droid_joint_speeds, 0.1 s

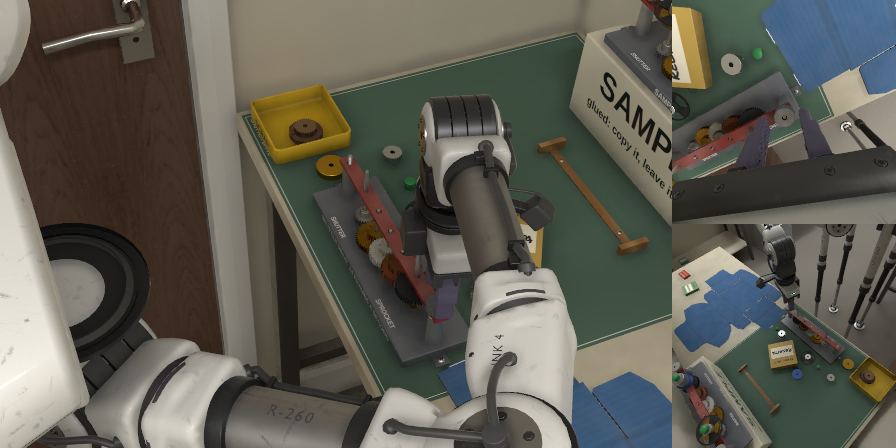R joints 55 107 -86 127 106 -84 89, 610 66 99, 0 -1 -100, -29 -96 1, 36. Torso joints 586. Base. Camera 246 -487 908, 27 62 -74, 92 -39 1

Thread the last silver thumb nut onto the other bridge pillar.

[-0.17, 0.10, 0.36, -0.22, 0.29, -0.27, -0.62, 0.62, 0.000, 0.000, 0.000, 0.00]
